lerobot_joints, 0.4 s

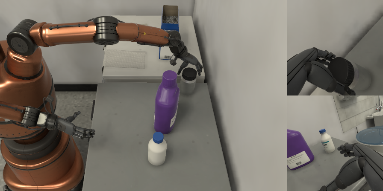R joints -24 91 28 92 -39 -32 45, 260 403 128, -54 75 -38, 81 59 0, 81, tips 13 -20 98, 18 99 98, 4 100 99, -10 100 97. L joints 78 56 -47 55 -102 -35 131, -33 852 125, 1 -1 -100, 0 -100 1, 81, tips 12 10 103, 18 -89 104, 4 -89 105, -11 -86 102. Torso joints 235. Camera 953 620 1033, -68 1 -73, 1 100 1
{"right_j1.pos": -24.1, "right_j2.pos": 91.1, "right_j3.pos": 28.2, "right_j4.pos": 91.9, "right_j5.pos": -39.0, "right_j6.pos": -32.0, "right_j7.pos": 44.8, "right_grip.pos": 100, "right_thumb_x.pos": 13.0, "right_thumb_y.pos": -20.1, "right_thumb_z.pos": 98.2, "right_index_x.pos": 18.0, "right_index_y.pos": 98.8, "right_index_z.pos": 98.4, "right_middle_x.pos": 3.5, "right_middle_y.pos": 99.7, "right_middle_z.pos": 99.5, "right_ring_x.pos": -10.2, "right_ring_y.pos": 100.1, "right_ring_z.pos": 96.5, "left_j1.pos": 78.4, "left_j2.pos": 56.4, "left_j3.pos": -46.8, "left_j4.pos": 55.0, "left_j5.pos": -101.7, "left_j6.pos": -34.6, "left_j7.pos": 130.7, "left_grip.pos": 100, "left_thumb_x.pos": 12.5, "left_thumb_y.pos": 10.3, "left_thumb_z.pos": 103.0, "left_index_x.pos": 17.8, "left_index_y.pos": -88.5, "left_index_z.pos": 104.4, "left_middle_x.pos": 3.6, "left_middle_y.pos": -89.3, "left_middle_z.pos": 105.1, "left_ring_x.pos": -10.6, "left_ring_y.pos": -85.8, "left_ring_z.pos": 102.4, "t1.pos": 234.8}

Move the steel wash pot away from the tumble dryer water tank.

{"right_j1.pos": -24.0, "right_j2.pos": 91.1, "right_j3.pos": 28.2, "right_j4.pos": 91.9, "right_j5.pos": -39.0, "right_j6.pos": -32.0, "right_j7.pos": 44.8, "right_grip.pos": 100, "right_thumb_x.pos": 12.7, "right_thumb_y.pos": -20.2, "right_thumb_z.pos": 98.3, "right_index_x.pos": 17.9, "right_index_y.pos": 99.3, "right_index_z.pos": 98.1, "right_middle_x.pos": 3.6, "right_middle_y.pos": 100.0, "right_middle_z.pos": 100.0, "right_ring_x.pos": -10.6, "right_ring_y.pos": 100.7, "right_ring_z.pos": 95.7, "left_j1.pos": 78.3, "left_j2.pos": 56.0, "left_j3.pos": -46.9, "left_j4.pos": 55.4, "left_j5.pos": -101.8, "left_j6.pos": -34.8, "left_j7.pos": 130.6, "left_grip.pos": 100, "left_thumb_x.pos": 12.5, "left_thumb_y.pos": 11.3, "left_thumb_z.pos": 103.0, "left_index_x.pos": 17.4, "left_index_y.pos": -89.6, "left_index_z.pos": 104.2, "left_middle_x.pos": 3.6, "left_middle_y.pos": -90.1, "left_middle_z.pos": 105.0, "left_ring_x.pos": -10.6, "left_ring_y.pos": -89.9, "left_ring_z.pos": 102.4, "t1.pos": 234.9}
